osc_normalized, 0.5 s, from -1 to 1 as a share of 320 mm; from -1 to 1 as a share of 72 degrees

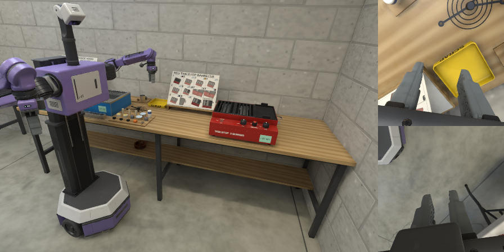R 335 -459 315, 0 0 -100, 82 -58 0, 24. L 209 588 263, 1 0 -100, -78 63 -1, 49. Base. Camera 1097 -900 682, -31 85 -43, 93 36 4

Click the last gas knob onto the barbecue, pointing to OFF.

[0.000, 0.000, 0.000, 0.000, 0.000, 0.000, 0.49, -0.226, 0.230, -0.056, 0.002, -0.001, 0.280, -0.04, 0.000, 0.000, 0.000]
